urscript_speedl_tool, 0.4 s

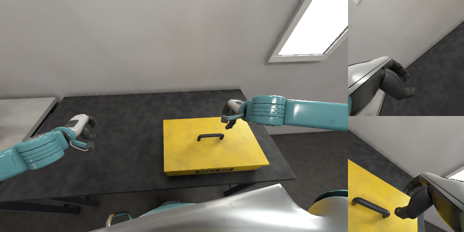R 221 416 322, -2 100 6, 12 -6 99, 50, tips 15 14 124, 22 79 125, 4 79 125. L -336 441 287, -6 96 29, 19 29 -94, 31, tips 15 -24 124, 21 -70 125, 4 -70 125. Base. Head -11 50. Camera 635, 0 77 64, 100 0 0

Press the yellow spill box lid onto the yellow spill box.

halt
